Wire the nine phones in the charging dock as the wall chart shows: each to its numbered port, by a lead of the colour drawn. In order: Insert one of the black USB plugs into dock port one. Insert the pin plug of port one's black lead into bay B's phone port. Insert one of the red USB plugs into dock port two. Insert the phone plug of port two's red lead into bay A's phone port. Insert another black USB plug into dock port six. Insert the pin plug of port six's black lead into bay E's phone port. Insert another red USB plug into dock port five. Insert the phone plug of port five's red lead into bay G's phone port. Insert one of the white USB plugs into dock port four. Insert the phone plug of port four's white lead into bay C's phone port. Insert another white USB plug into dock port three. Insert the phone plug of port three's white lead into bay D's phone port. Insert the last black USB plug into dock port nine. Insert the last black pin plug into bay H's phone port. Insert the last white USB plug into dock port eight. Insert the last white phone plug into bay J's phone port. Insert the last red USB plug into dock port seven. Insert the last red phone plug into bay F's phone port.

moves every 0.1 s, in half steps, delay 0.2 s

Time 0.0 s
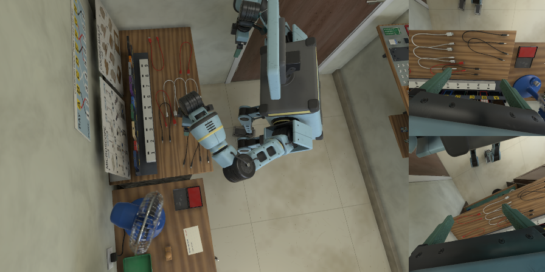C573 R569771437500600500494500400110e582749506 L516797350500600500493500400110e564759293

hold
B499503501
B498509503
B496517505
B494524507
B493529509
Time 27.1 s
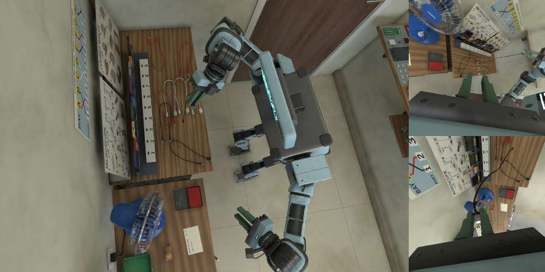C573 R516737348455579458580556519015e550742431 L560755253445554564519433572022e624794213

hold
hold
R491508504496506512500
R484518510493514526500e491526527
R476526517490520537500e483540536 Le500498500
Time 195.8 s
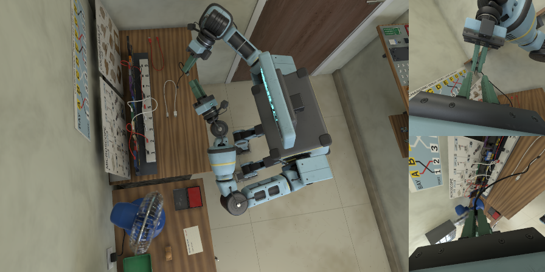C573 R510749388453573450549569554007e549769461 L517752378448474581550568554022e565792264

hold
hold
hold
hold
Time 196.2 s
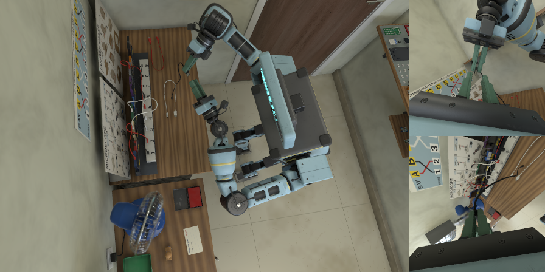C573 R510749388453573450549569554007e549769461 L517752378448474581550568554022e565792264

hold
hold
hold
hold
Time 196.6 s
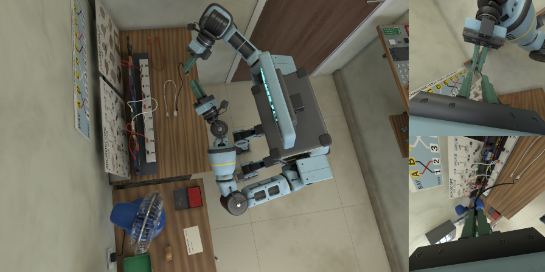C573 R510749388453573450549569554007e549769461 L517752378448474581550568554022e565792264

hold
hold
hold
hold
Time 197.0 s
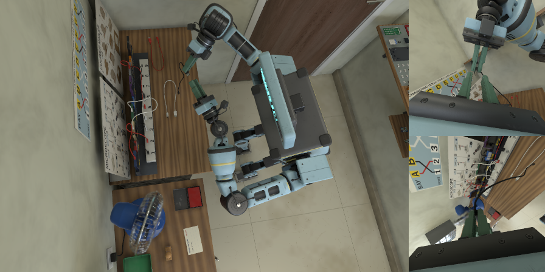C573 R510749388453573450549569554007e549769461 L517752378448474581550568554022e565792264

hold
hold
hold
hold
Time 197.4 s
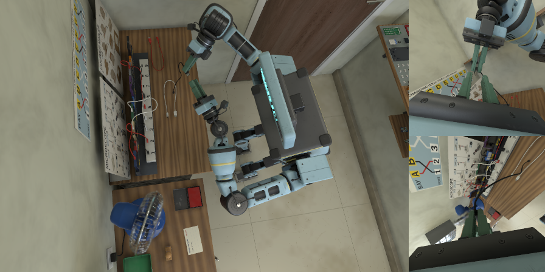C573 R510749388453573450549569554007e549769461 L517752378448474581550568554022e565792264

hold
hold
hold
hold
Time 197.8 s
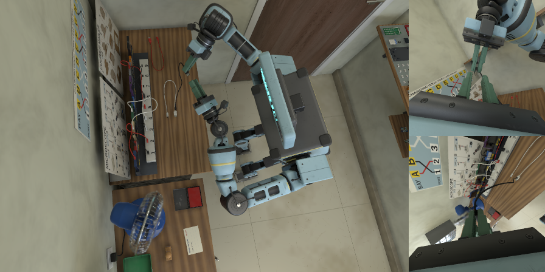C573 R510749388453573450549569554007e549769461 L517752378448474581550568554022e565792264

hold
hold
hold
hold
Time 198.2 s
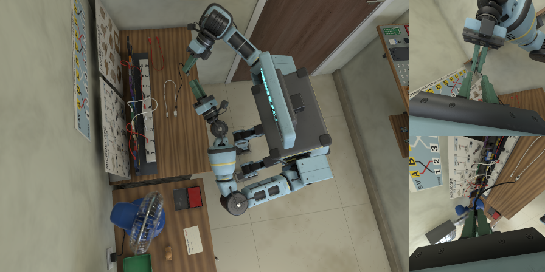C573 R510749388453573450549569554007e549769461 L517752378448474581550568554022e565792264

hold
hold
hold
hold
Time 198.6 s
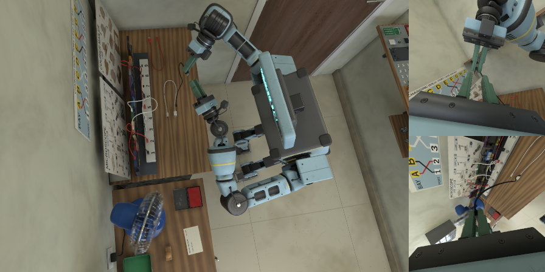C573 R510749388453573450549569554007e549769461 L517752378448474581550568554022e565792264

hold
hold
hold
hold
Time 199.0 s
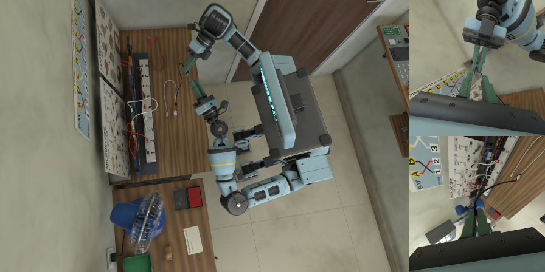C573 R510749388453573450549569554007e549769461 L517752378448474581550568554022e565792264

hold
L486496513
L472492528
L474492532
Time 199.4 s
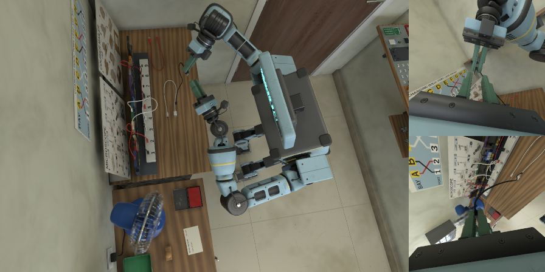C573 R510749388453573450549569554007e549769461 L516751379447474581550568554022e565791265

L482494527
L489496512
hold
hold
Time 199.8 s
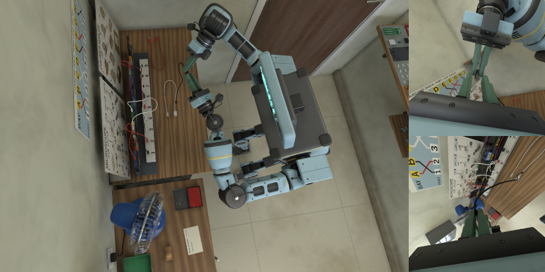C573 R510749388453573450549569554007e549769461 L512750385448474581550568554022e563789271

hold
hold
hold
hold
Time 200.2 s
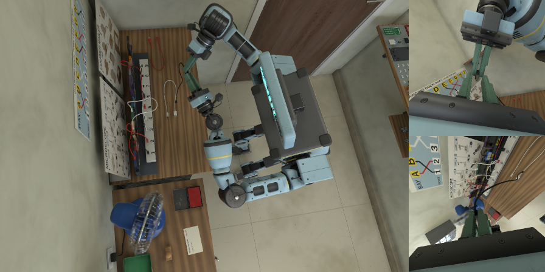C573 R510749388453573450549569554007e549769461 L512750384448474581550568554022e563789271

hold
hold
hold
hold
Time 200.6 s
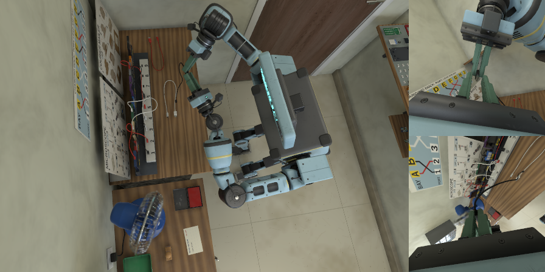C573 R510749388453573450549569554007e549769461 L512750384448474581550568554022e563789271

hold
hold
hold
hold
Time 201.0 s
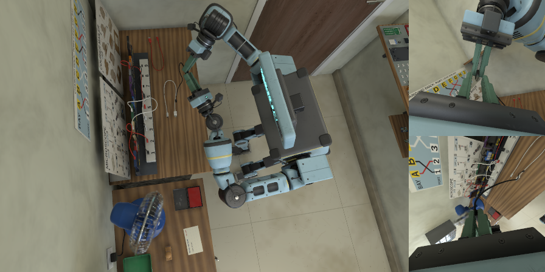C573 R510749388453573450549569554007e549769461 L512750384448474581550568554022e563789271

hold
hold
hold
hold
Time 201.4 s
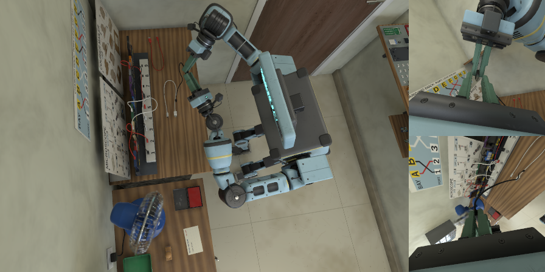C573 R510749388453573450549569554007e549769461 L512750384448474581550568554022e563789271

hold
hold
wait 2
L500500500499500502478
hold
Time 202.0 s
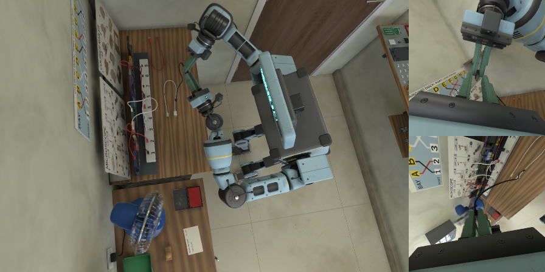C573 R510749388453573450549569554007e549769461 L512750384448474581550568554022e563789271

hold
L500498500
hold
hold
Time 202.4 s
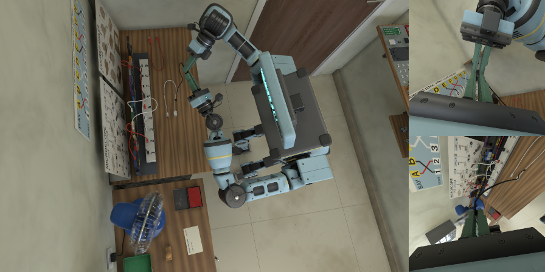C573 R510749388453573450549569554007e549769461 L512750384448474581549569554007e563789271

R500500500501500498500
L500500500500500500500
hold
R500500500500500500525
hold
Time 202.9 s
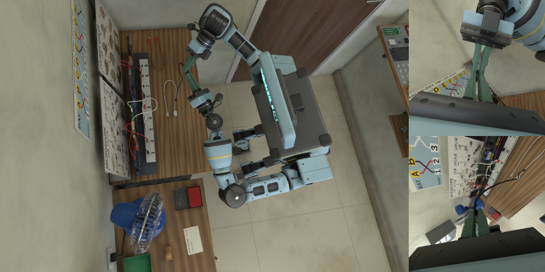C573 R510749388453573450549568554007e549769461 L512750384448474581549568554007e563789271

hold
hold
hold
hold
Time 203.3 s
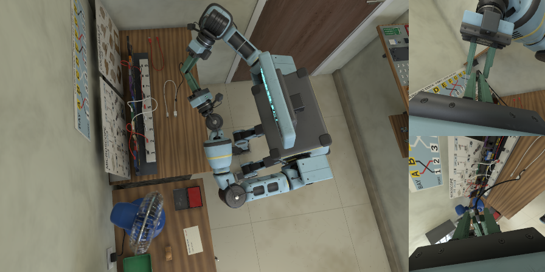C573 R510749388453573450549569554032e549769461 L512750385448474581549569554007e563789271

L500500500502502496500
L500500500510506485500
R500500500502500501500 L500500500520510470500
L500500500534518448500
R498500499502502501500 L500500500544524433500
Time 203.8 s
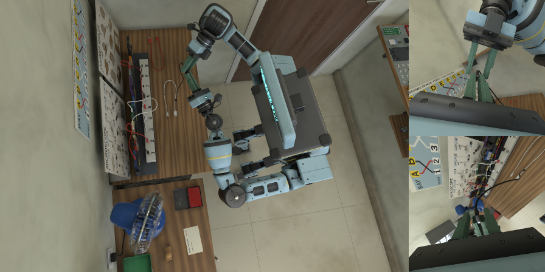C573 R510749388453573450549568554032e549769461 L512750384448474581559558556007e563791271

L500500500542522436500e495542518
L500500500535518446500
R499502502 L500500500530516450500
R499500502502502501500 L500500500532518451500
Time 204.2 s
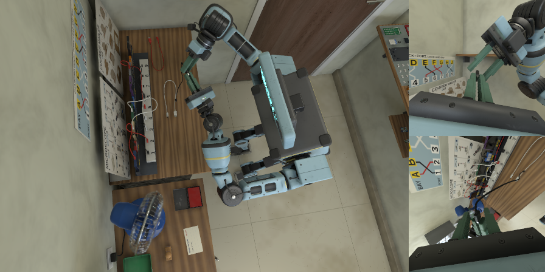C573 R510749388452573451549568554032e549769461 L512750384449474582584508554007e562798274

L500500500541522438500e499548529
R501500498502502501500 L498500499548524426500
R500502500 L498500499541522434500
L500500500532516451500
